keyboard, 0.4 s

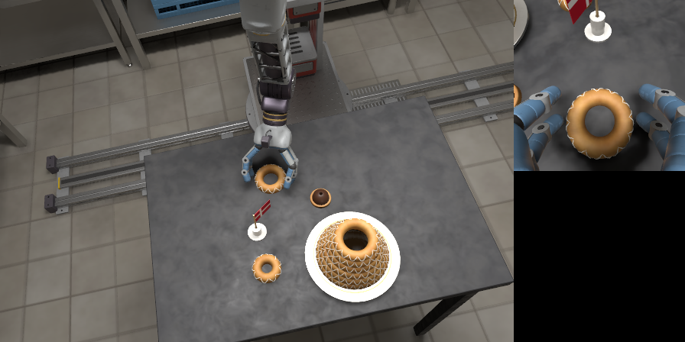R -70 1046 564, -15 76 -63, -97 0 24, 86, tips 18 -50 147, 18 52 146, -18 53 147, -18 -53 147. Camera 1075, -8 87 49, 100 10 0

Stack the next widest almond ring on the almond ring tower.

> f3 x19 thumb 0 5 0 index 0 -7 0 middle 0 -5 0 ring 0 1 0
